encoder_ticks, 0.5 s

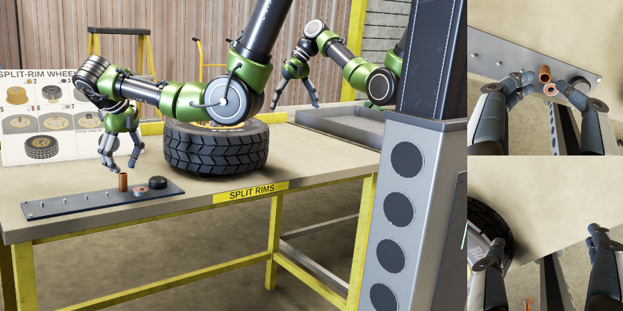R joints 3 13 104 34 -101 117, 555 -197 187, 1 -8 -100, -34 -94 7, 126, tips 0 -75 146, 12 74 147, -12 74 147. L joints 35 12 86 40 -109 80, 477 419 80, 0 0 -100, 26 -97 0, 32, tips 0 25 145, 12 -25 146, -12 -24 146. Torso joints 768. Base. Camera -568 777 436, 80 -53 -29, -54 -84 5
2085,2200,3227,2438,900,3384,126,0,-75,146,12,74,147,-12,74,147,2449,2188,3028,2502,805,2955,32,0,25,145,12,-25,146,-12,-24,146,768,0,0,2048

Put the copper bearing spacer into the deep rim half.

2084,2200,3227,2438,900,3384,126,0,-75,146,12,74,147,-12,74,147,2445,2191,2995,2496,829,2938,23,0,20,145,12,-21,146,-12,-20,146,768,0,0,2048
